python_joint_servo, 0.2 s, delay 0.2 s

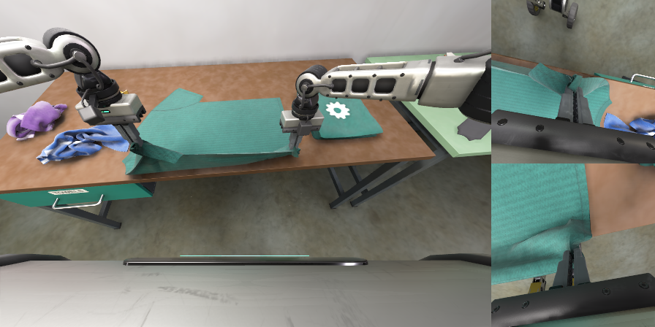R joints 86 32 -108 85 -85 75 -134, 456 -163 903, -15 -1 -99, 9 -100 0, 5. L joints 92 63 -98 106 -84 89 -133, 394 296 995, -15 -2 -99, -9 100 0, 3. Torso joints 481. Base. Head 0 58. Camera 109 0 1339, 53 0 -85, 0 -100 0
right.servo_j([1.499, 0.567, -1.883, 1.486, -1.488, 1.314, -2.333])
right.gripper.move(0.005)
left.servo_j([1.602, 1.104, -1.719, 1.849, -1.474, 1.552, -2.318])
left.gripper.move(0.003)
torso.move(0.481)
base.move(0.000, 0.000, 0.000)
head.move(-0.001, 1.011)

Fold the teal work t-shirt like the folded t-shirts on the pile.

right.servo_j([1.458, 0.417, -1.847, 1.149, -1.379, 1.433, -2.529])
right.gripper.move(0.006)
left.servo_j([1.564, 0.839, -1.695, 1.348, -1.402, 1.647, -2.552])
left.gripper.move(0.000)
head.move(-0.002, 1.010)
